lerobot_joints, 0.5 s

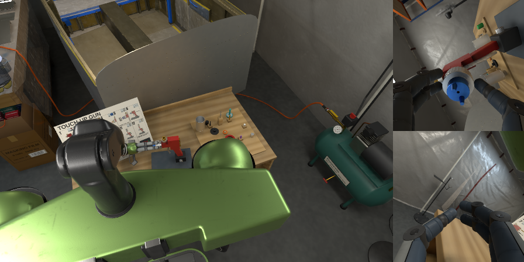R joints -42 -10 84 75 -63 -48, 297 209 955, 20 97 13, 69 -23 68, 4, tips 0 -11 146, 12 10 147, -12 9 146. L joints -9 14 79 54 -70 -113, 557 -80 1049, -14 -99 1, 55 -8 -83, 48, tips 0 33 145, 12 -32 146, -12 -32 146. Torso joints 736. Base. Camera -171 -91 2066, 59 -16 -79, -27 -96 -1
{"right_j1.pos": -41.8, "right_j2.pos": -9.7, "right_j3.pos": 84.4, "right_j4.pos": 75.1, "right_j5.pos": -62.7, "right_j6.pos": -47.7, "right_grip.pos": 3, "right_thumb_x.pos": 0.0, "right_thumb_y.pos": -11.2, "right_thumb_z.pos": 145.6, "right_index_x.pos": 11.5, "right_index_y.pos": 10.0, "right_index_z.pos": 146.8, "right_middle_x.pos": -11.5, "right_middle_y.pos": 9.4, "right_middle_z.pos": 146.1, "left_j1.pos": -9.0, "left_j2.pos": 14.4, "left_j3.pos": 79.0, "left_j4.pos": 54.0, "left_j5.pos": -70.4, "left_j6.pos": -113.3, "left_grip.pos": 38, "left_thumb_x.pos": 0.0, "left_thumb_y.pos": 33.1, "left_thumb_z.pos": 144.9, "left_index_x.pos": 11.5, "left_index_y.pos": -32.3, "left_index_z.pos": 146.4, "left_middle_x.pos": -11.5, "left_middle_y.pos": -32.2, "left_middle_z.pos": 146.4, "t1.pos": 736.0, "forward.pos": 0.0, "left.pos": 0.0, "turn_left.pos": 0.0}

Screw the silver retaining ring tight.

{"right_j1.pos": -41.9, "right_j2.pos": -9.8, "right_j3.pos": 84.4, "right_j4.pos": 75.1, "right_j5.pos": -62.6, "right_j6.pos": -47.7, "right_grip.pos": 3, "right_thumb_x.pos": 0.0, "right_thumb_y.pos": -11.2, "right_thumb_z.pos": 145.2, "right_index_x.pos": 11.5, "right_index_y.pos": 9.5, "right_index_z.pos": 146.1, "right_middle_x.pos": -11.5, "right_middle_y.pos": 9.7, "right_middle_z.pos": 146.3, "left_j1.pos": -8.8, "left_j2.pos": 27.4, "left_j3.pos": 60.4, "left_j4.pos": 53.3, "left_j5.pos": -106.2, "left_j6.pos": -68.3, "left_grip.pos": 40, "left_thumb_x.pos": 0.0, "left_thumb_y.pos": 34.1, "left_thumb_z.pos": 145.0, "left_index_x.pos": 11.5, "left_index_y.pos": -33.3, "left_index_z.pos": 146.4, "left_middle_x.pos": -11.5, "left_middle_y.pos": -33.3, "left_middle_z.pos": 146.5, "t1.pos": 736.0, "forward.pos": 0.0, "left.pos": 0.0, "turn_left.pos": 0.0}
